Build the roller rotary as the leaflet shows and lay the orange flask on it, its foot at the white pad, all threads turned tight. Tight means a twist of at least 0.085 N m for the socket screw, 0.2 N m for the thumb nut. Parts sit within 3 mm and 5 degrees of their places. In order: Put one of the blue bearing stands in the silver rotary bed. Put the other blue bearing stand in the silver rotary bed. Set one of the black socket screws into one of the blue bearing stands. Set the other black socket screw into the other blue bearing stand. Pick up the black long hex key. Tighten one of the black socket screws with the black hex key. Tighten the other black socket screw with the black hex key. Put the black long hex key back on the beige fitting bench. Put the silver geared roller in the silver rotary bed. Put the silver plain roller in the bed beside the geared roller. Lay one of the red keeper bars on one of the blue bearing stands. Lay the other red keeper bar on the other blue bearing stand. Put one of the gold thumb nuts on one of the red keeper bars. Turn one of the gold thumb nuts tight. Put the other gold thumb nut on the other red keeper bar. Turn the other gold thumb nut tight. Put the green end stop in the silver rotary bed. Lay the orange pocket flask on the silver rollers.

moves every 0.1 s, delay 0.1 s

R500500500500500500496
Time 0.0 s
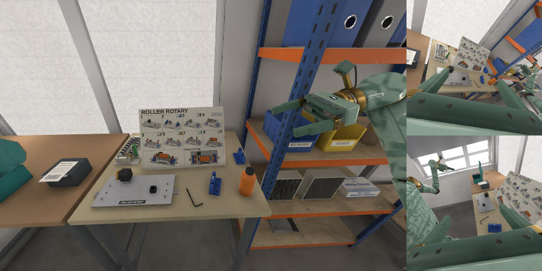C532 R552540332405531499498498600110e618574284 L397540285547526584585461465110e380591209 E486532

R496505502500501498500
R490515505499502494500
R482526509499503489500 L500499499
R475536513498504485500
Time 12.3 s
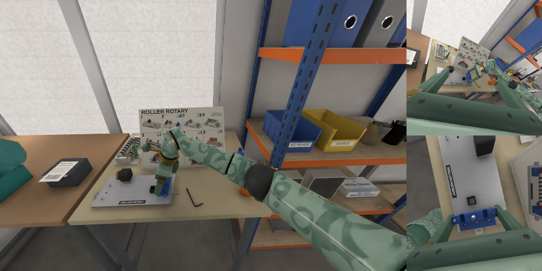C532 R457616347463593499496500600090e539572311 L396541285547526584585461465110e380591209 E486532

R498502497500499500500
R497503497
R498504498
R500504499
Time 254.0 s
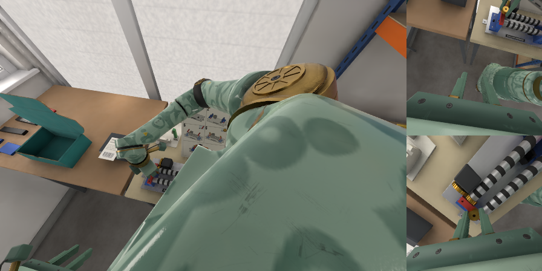C555 R447649304500600500578500437027e504576345 L417632242509588547598501479032e407568145 E440555

R500500500500444499500
R500500501500444499500e489481505
R500499501500444499500
R500499500500444499500
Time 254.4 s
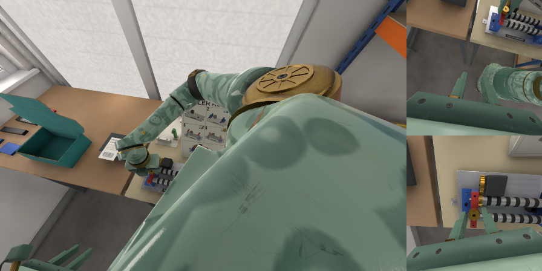C555 R447649304500600500598500517033e499569348 L417632242509588547598501479032e407568145 E440555

R501499500500444499500
R500499500500444499500
R500499500500444499500
R500499500500444499500
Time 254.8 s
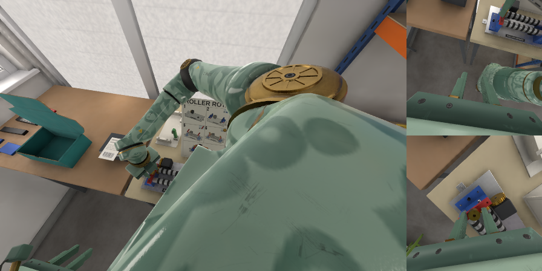C555 R447649304500600500551500586033e495562349 L417632242509588547598501479032e407568145 E440555

R500499500500445499500
R500500500500445499500e487482498
R500500501501444499500
R500499501501444499500
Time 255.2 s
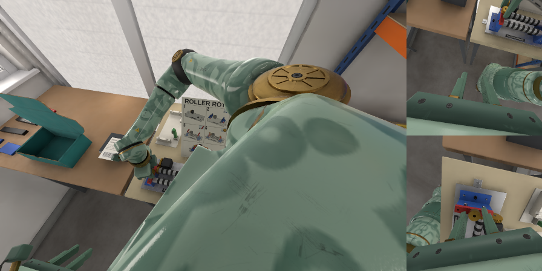C555 R448649304500600500469500595033e490555348 L417632242509588547598501479032e407568145 E440555

R500499500500444499500
R500499500500444499500
R500499500501444499500e492491496
R500499500501444498500e498498499
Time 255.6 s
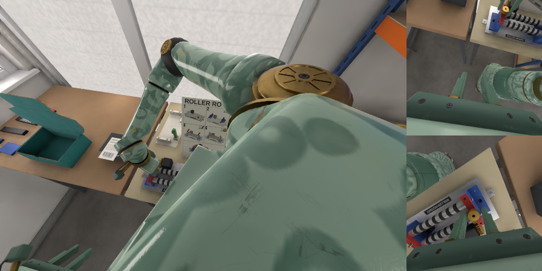C555 R448649304499600500404499529033e484547346 L417632242509588547598501479032e407568145 E440555

R500499500500445498500e500500500
R500500500500445499500e499500499
R500500499501444499500e499500499
R500500499501444499500e499501499
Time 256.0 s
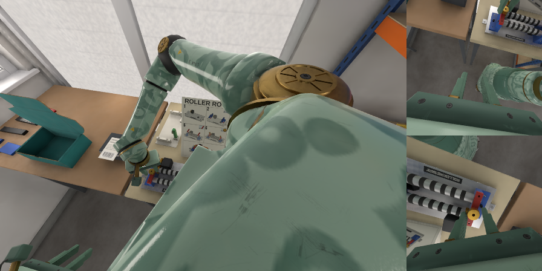C555 R447649304500600500410500457033e484547346 L417631242509588547598501479032e407568145 E440555

R500499500500444499500e498498499
R500499500500444499500e499498500
R500500500501448499500
R500500500501468499500e495495497
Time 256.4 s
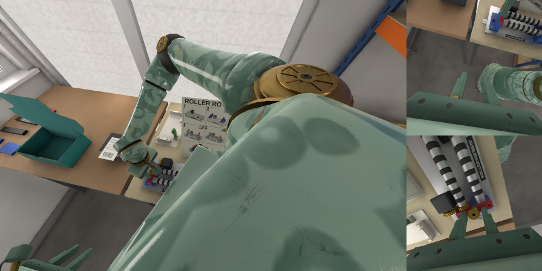C555 R447649304500600500483500401033e483546345 L417631242509588547598501479032e407568145 E440555

R500499500500489499500
R501500499500498500500
hold
hold
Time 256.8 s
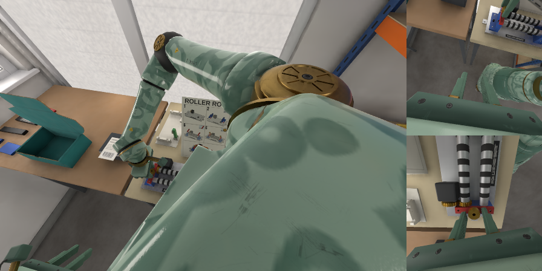C555 R447649304500600500503500400033e482545345 L417631242509588547598501479032e407568145 E440555

R500499500500524500467
R500500500500548501500
R501500500499556501500
R501500500499556501500
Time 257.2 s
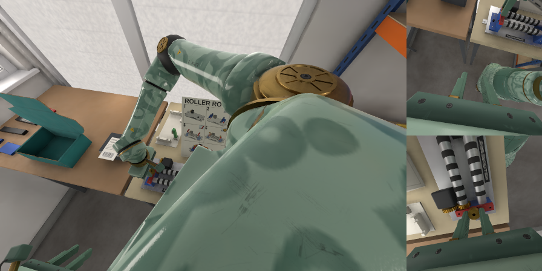C555 R447649304500600501458500409023e486549347 L417631242509588547598501479032e407568145 E440555

R501500499499556501500
R501500499500557501500
R501501499500557502500
R500501499500556502500
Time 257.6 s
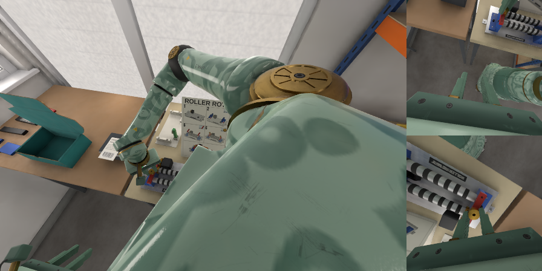C555 R448649304501600500407501462023e490554348 L417631242509588547598501479032e407568145 E440555

R500501499499556502500
R500501499499556502500
R500501498500556502500
R500501498500557502500
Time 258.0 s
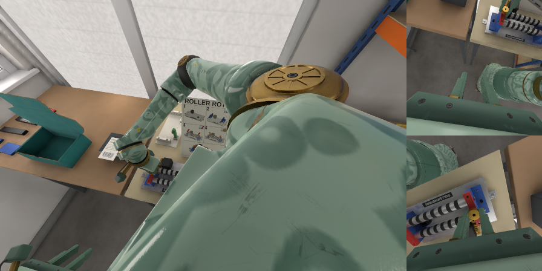C555 R448649304501600500410501545023e495561349 L417631242509588547598501479032e407568145 E440555

R500501498500557502500
R500501499500556502500
R500501499500556502500
R500501499500556502500
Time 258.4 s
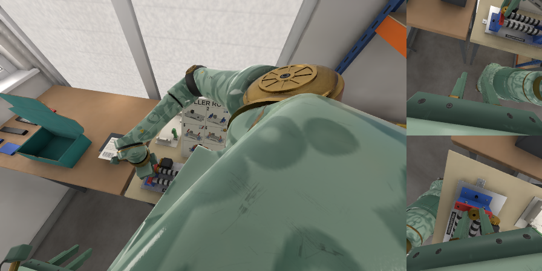C555 R448648304501600500485500599023e501570348 L417631242509588547598501479032e407568145 E440555

R500501499500556502500
R500501499500556501500e506512495
R500501499500557501500e502506497
R500501499500557502500e500502499
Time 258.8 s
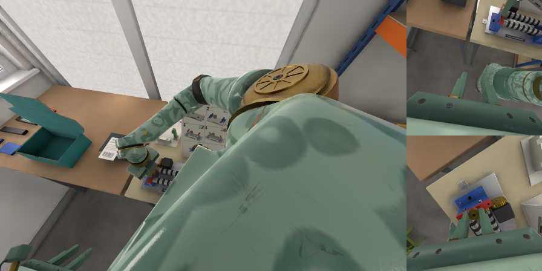C555 R448649304500600500565500576023e503575346 L417631242509588547598501479032e407568145 E440555

R500501500500556502500e500501499
R500501500500556501500e500501499
R500501500500556501500e500502499
R500501500500556502500e501502500
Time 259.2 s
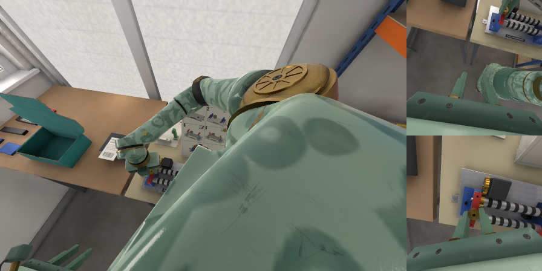C555 R447649304500600500600500501023e503576346 L417631242509588547598501479032e407568145 E440555

R501501500500556502500
R501501500500552501500
R501501500500533501500
hold
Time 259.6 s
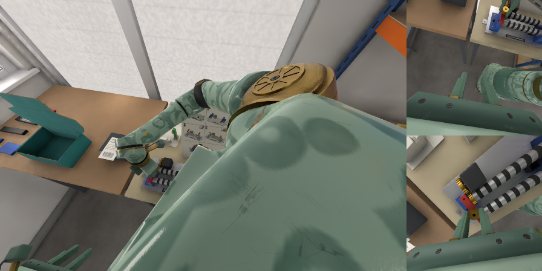C555 R447648304500600500572500430022e506579344 L417631242509588547598501479032e407568145 E440555

hold
hold
R500500500500500500500
hold
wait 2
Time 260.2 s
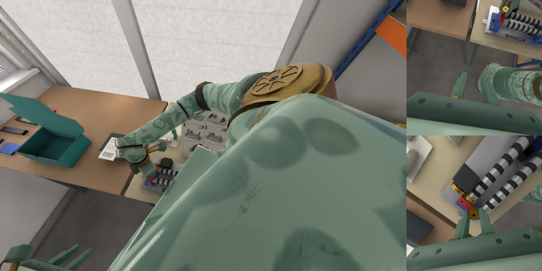C555 R447648304500600500568500427022e505579344 L417631242509588547598501479032e407568145 E440555

R501500500501476500511
R501501500501452500500e488480508
R501501500500445499500
R501501500500444499500
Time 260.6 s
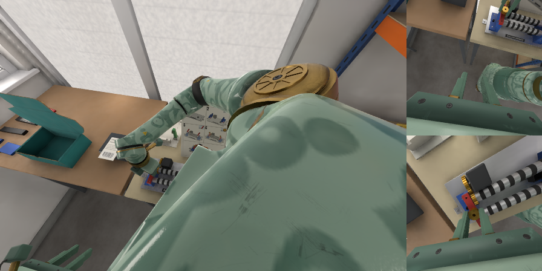C555 R447649304499600500594500465022e503575346 L417631242509588547598501479032e407568145 E440555

R501501500501444499500
R500501501501444499500
R500499500501444499500e487481503
R500499500500444499500
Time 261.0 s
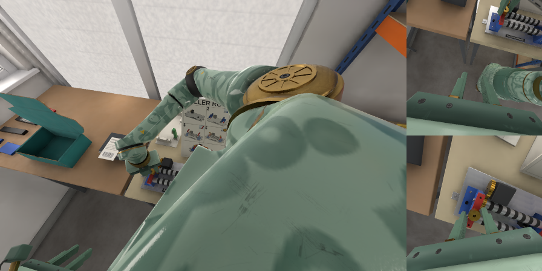C555 R448649304500600500582500557033e497566348 L417631242509588547598501479032e407568145 E440555

R500499500500444499500
R500499500500444499500
R500499500501444499500
R500499501501445499500
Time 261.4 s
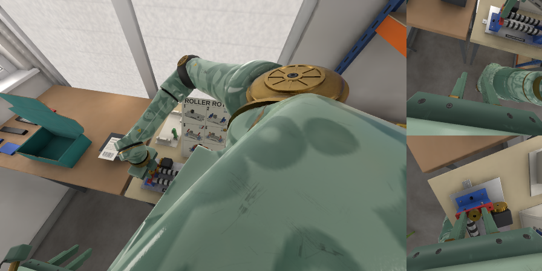C555 R448649304500600500522500598033e494560349 L417631242509588547598501479032e407568145 E440555

R500499500500445499500
R500499500500444498500
R500499500500444498500
R500499500500444499500
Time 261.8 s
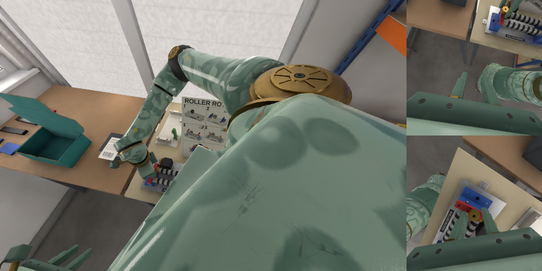C555 R448649304500600500441500581033e489554348 L417631242509588547598501479032e407568145 E440555

R500499500500444499500
R500499500501444499500
R500500500501445499500e494492497
R500500500500444499500e500500500
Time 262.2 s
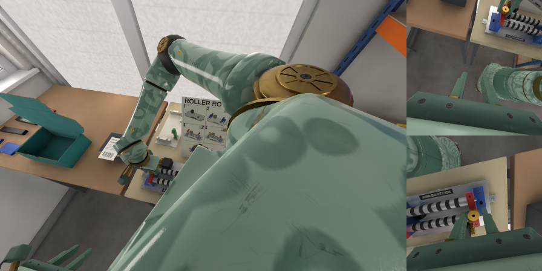C555 R447649304500600501400500508033e484547346 L417631242509588547598501479032e407568145 E440555

R500500500500444498500e502502501
R500500500501444499500e501502500
R500500500501444499500e500500500
R500499500500444499500e498498499
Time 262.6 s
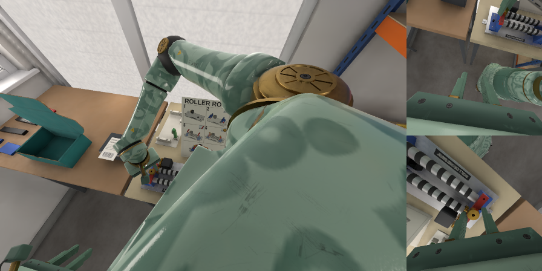C555 R447649304500600500428500430033e484548346 L417631242509588547598501479032e407568145 E440555

R500499499500444499500e500500500
R501500499501448499500
R501500500501468499500
hold
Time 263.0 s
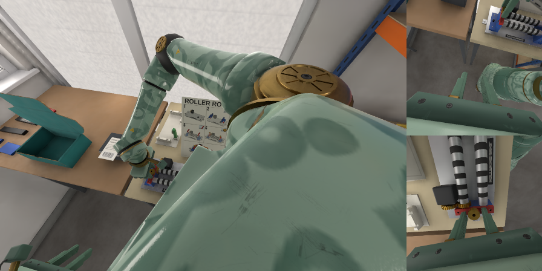C555 R447649304500600500501500400033e483546345 L417631242509588547598501479032e407568145 E440555

R500499500500499500500
hold
R500500500500504500467
R500500500500524500500
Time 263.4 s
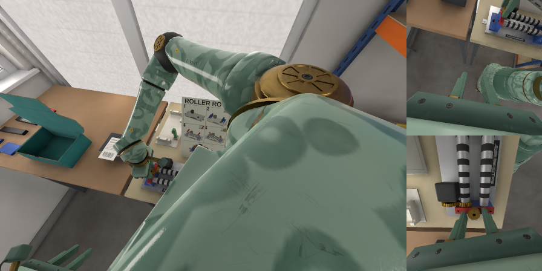C555 R447649304500600500501500400033e483545345 L417631242509588547598501479032e407568145 E440555

R500500500500545501500
R501500500499554501500
R501500500499556501500
R501500499500556501500
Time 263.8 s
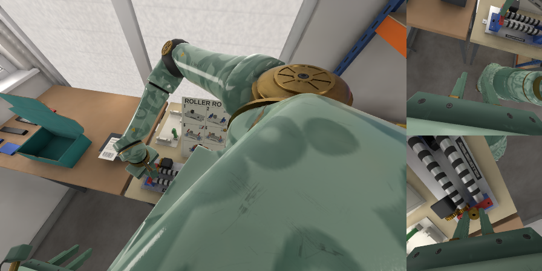C555 R447649304501600500431501427023e487551347 L417631242509588547598501479032e407568145 E440555

R501500499500556502500
R501500498499556502500
R500501498499556502500
R500501498499556502500
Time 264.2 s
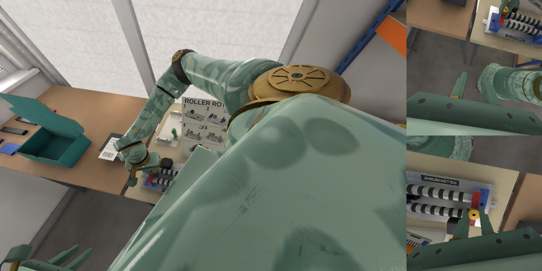C555 R448649304501600501400501493023e491556348 L417631242509588547598501479032e407568145 E440555

R500501498499556502500
R500501498500556503500
R499501498500556503500
R499501498500556502500
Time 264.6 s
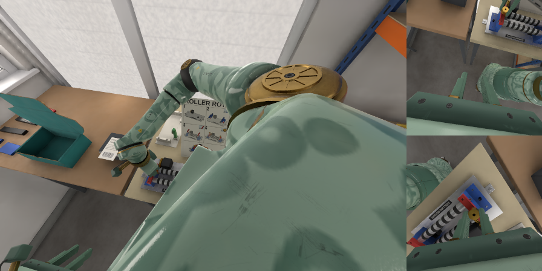C555 R448649304501600501438500578023e497565348 L417631242509588547598501479032e407568145 E440555

R499501498500555502500
R499501498500555503500
R499501498500556503500
R499501499500556502500
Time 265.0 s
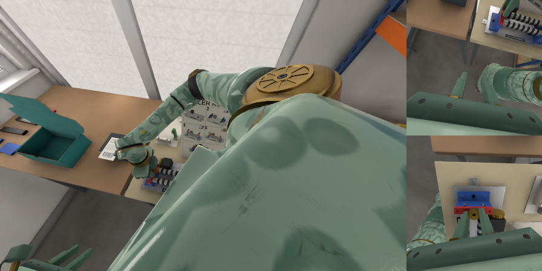C555 R448649304501600500507500600023e500570348 L417631242509588547598501479032e407568145 E440555

R499501499500556502500e507512496
R499501499501556502500e502505498
R499501500501556502500e500502499
R499501500500556501500e500501499
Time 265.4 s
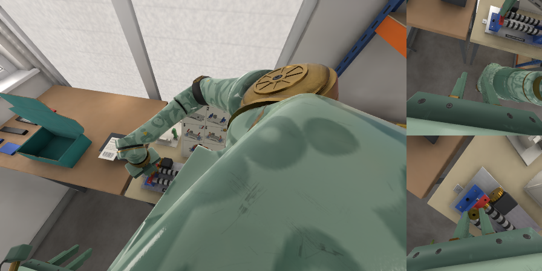C555 R448649304500600500586500551022e503575346 L417631242509588547598501479032e407568145 E440555

R500501500500556501500e500501500
R500501501500555502500e501501500
R500501501500555502500e501501500
R501501501500556502500
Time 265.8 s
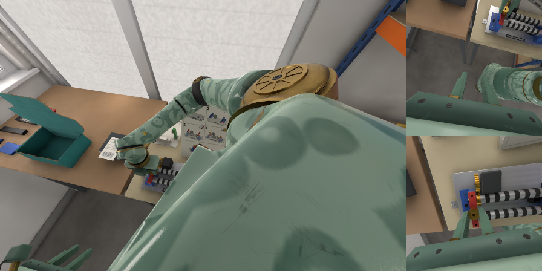C555 R447649303500600500598500480022e503575346 L417631242509588547598501479032e407568145 E440555

R501501500500553501500
R501501500500533501500
R502501500
hold
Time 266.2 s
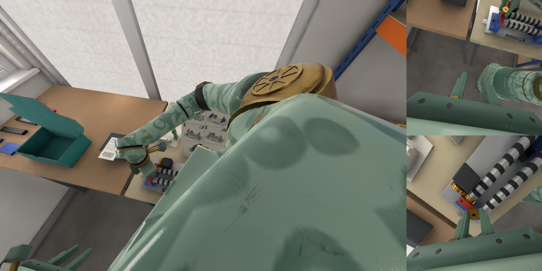C555 R447649304500600500568500427022e505579344 L417631242509588547598501479032e407568145 E440555

hold
R500500500500500500500
hold
hold
hold
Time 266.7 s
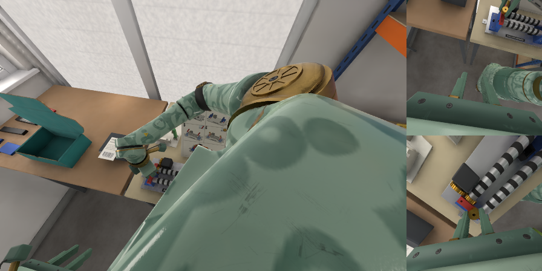C555 R447649304500600500568500427022e505579344 L417631242509588547598501479032e407568145 E440555

R501500500500476500511
R502501500501452499500e489479509
R501500500501444499500
R500499500500444499500
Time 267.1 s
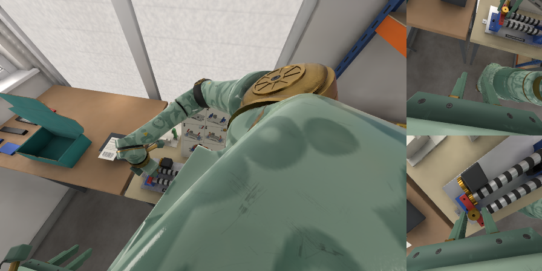C555 R447649303500600500589500455033e503575346 L417631242509588547598501479032e407568145 E440555

R501499500499444499500
R500499500500444499500
R500499500500444499500e488482503
R500499500500444499500
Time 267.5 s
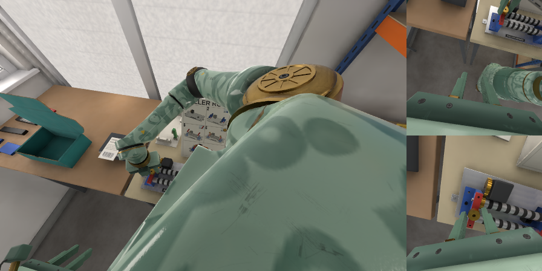C555 R447649304500600500592500538033e499568348 L417631242509588547598501479032e407568145 E440555

R500499500500445499500
R500499500500445499500
R500499501500444499500
R500500501500444499500
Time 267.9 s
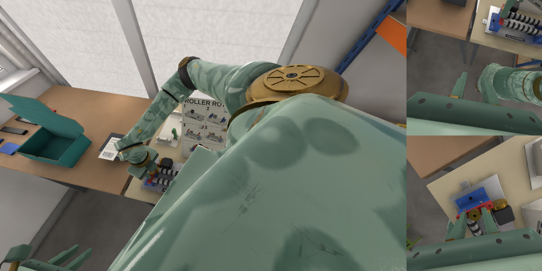C555 R447649304500600500532500595033e494561349 L417631242509588547598501479032e407568145 E440555

R500500500501444499500
R500499500501444499500
R500499500500444499500
R500499500500444499500
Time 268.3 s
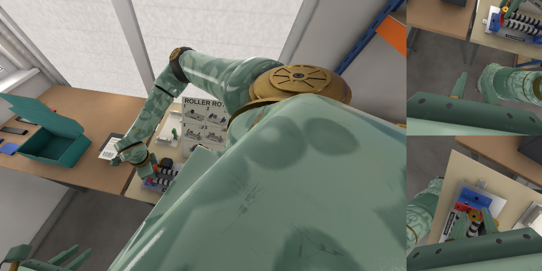C555 R447649304500600501450499586033e489554348 L417631242509588547598501479032e407568145 E440555

R500499500500445499500
R500499500501445498500
R500500500501444499500e495495497
R500500500500444499500e500500500
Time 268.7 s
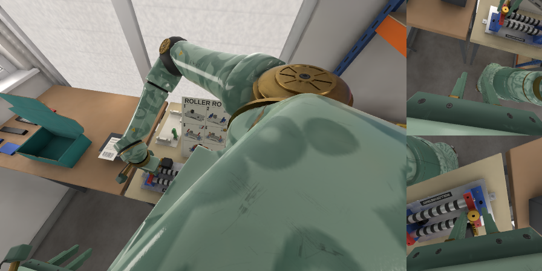C555 R447649304500600501400500508033e484547346 L417631242509588547598501479032e407568145 E440555

R501500500500445498500e500500500
R500499500501444499500e500500500
R500499499501444499500e500500500
R500500499501444499500e498499499
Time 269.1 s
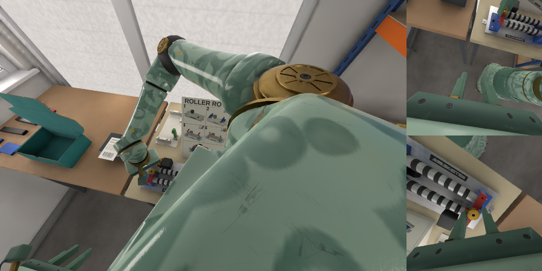C555 R447649304500600500421500439033e484547346 L417631242509588547598501479032e407568145 E440555

R500500500500444499500e498499499
R500499500500448498500e497496498
R500499500501468499500
R500500500501489500500
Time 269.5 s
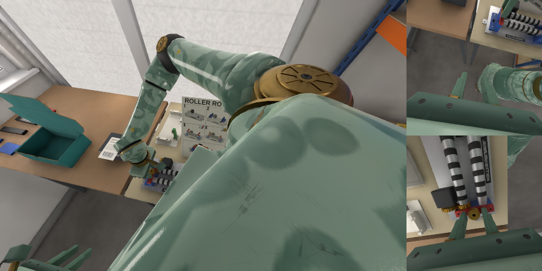C555 R447649304500600500492500400033e483546346 L417631242509588547598501479032e407568145 E440555

hold
R500499500
R500499500500504500467
R500500500499524501500
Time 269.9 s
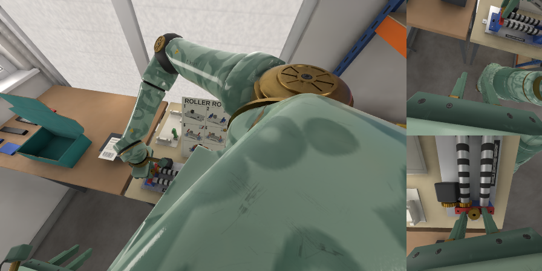C555 R447649304500600500502500400033e483546345 L417631242509588547598501479032e407568145 E440555

R501500500499545501500
R501500500499554501500
R501500499499556501500
R501500499499557501500
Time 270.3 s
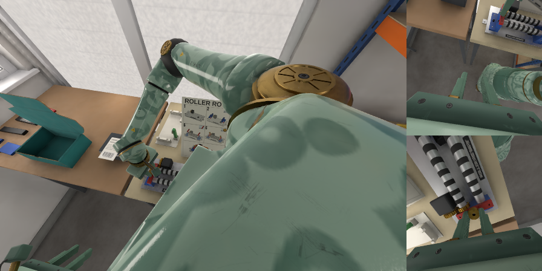C555 R447649304500600500440500420023e487552347 L417631242509588547598501479032e407568145 E440555

R501501499499557502500
R501501498499556502500
R500501498499556502500
R500501498500556502500
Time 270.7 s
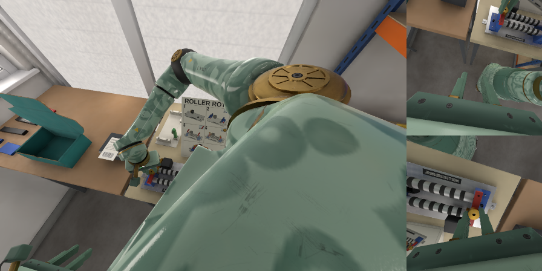C555 R447649304501600501402501482023e491557348 L417631242509588547598501479032e407568145 E440555

R500501497500556502500
R500501497500556503500
R499501497500557503500
R499501498499557503500
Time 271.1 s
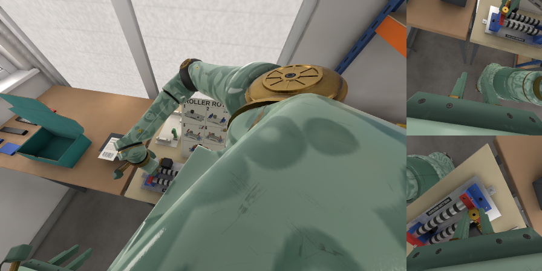C555 R448649304501600501422500563023e496564348 L417631242509588547598501479032e407568145 E440555

R499501498500556503500
R499501498500556502500
R498501498500556502500
R498501499500556502500
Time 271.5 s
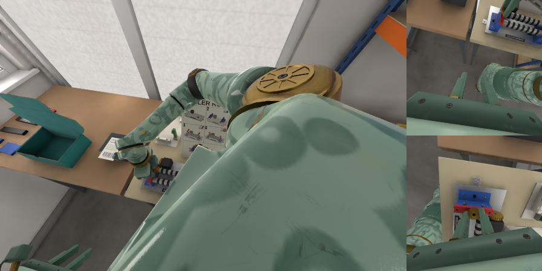C555 R448649304501600500507500600023e502573347 L417631242509588547598501479032e407568145 E440555

R498501499500556502500e506511497
R499501500500556502500e502504499
R499501500501556502500e501502499
R499501500501556502500e501501499
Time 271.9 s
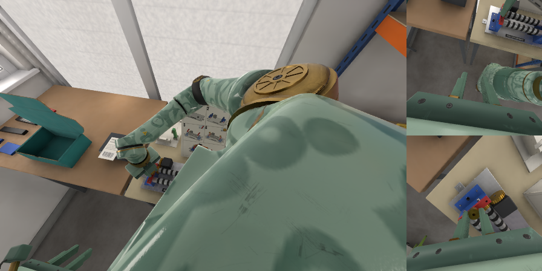C555 R448649304501600500573500569023e503575346 L417631242509588547598501479032e407568145 E440555

R499501501500557502500e500501500
R500501501500556502500e500501500
R500501501500556502500e501501500
R500501501500556501500
